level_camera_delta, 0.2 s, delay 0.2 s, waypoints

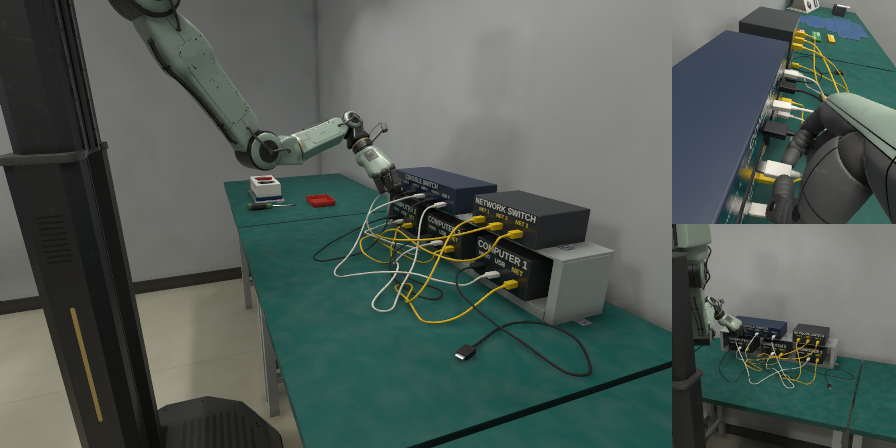R 180 266 1150, 43 90 11, 19 3 -98, 2, tips 22 41 128, 24 70 130, 8 54 76, -13 51 68. Base. Camera 1211, -1 30 95, 100 2 0

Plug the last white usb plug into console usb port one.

R509500503500500500498t502512495i502489494m500499501r500500500 B500500501
